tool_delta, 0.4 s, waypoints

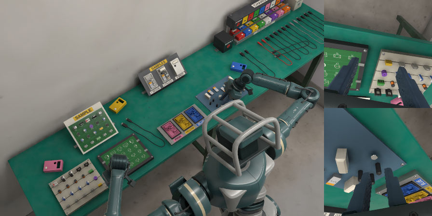R 279 1420 1072, -50 87 -6, 12 0 -99, 22. L -255 1341 592, -24 97 9, -79 -14 -60, 60. Base. Camera 1474, -3 81 59, 100 3 0

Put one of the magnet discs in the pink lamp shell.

R516499526501500500500 L500500500 B500500500
